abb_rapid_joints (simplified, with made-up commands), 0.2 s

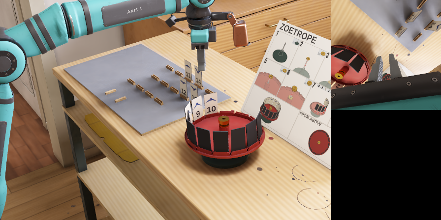R joints 1 13 76 0 91 27, 786 -12 181, 0 -1 -100, 48 88 -1, 16. Camera 178 -1332 888, 30 81 -51, 92 -39 -8
MoveAbsJ [0.9,12.7,75.8,-0.3,91.3,27.5], v10, fine, tool0;
g_MoveTo 16.3;

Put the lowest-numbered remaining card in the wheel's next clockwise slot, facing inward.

MoveAbsJ [-4.3,14.5,75.1,0.1,90.0,50.0], v300, fine, tool0;
